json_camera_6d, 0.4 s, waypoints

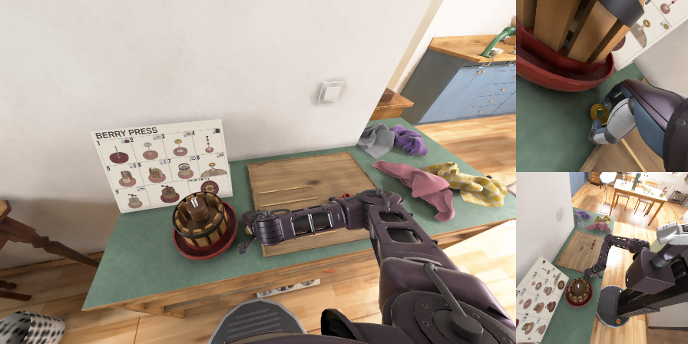R -27 200 602, 0 68 73, -48 -64 60, 17, tips 14 18 91, 14 59 92, 5 37 56, -8 34 50, -18 34 45. Base. Camera 1384, 0 -68 -74
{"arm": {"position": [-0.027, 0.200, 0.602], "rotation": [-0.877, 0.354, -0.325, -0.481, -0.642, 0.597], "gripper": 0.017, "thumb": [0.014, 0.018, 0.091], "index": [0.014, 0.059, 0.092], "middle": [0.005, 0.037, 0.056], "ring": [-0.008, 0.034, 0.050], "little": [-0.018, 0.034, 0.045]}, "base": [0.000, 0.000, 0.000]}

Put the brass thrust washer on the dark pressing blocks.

{"arm": {"position": [-0.064, 0.098, 0.493], "rotation": [-0.876, 0.356, -0.326, -0.483, -0.641, 0.597], "gripper": 0.003, "thumb": [0.014, 0.020, 0.090], "index": [0.015, 0.055, 0.091], "middle": [0.005, 0.037, 0.055], "ring": [-0.008, 0.034, 0.050], "little": [-0.018, 0.034, 0.045]}, "base": [0.000, 0.000, 0.000]}
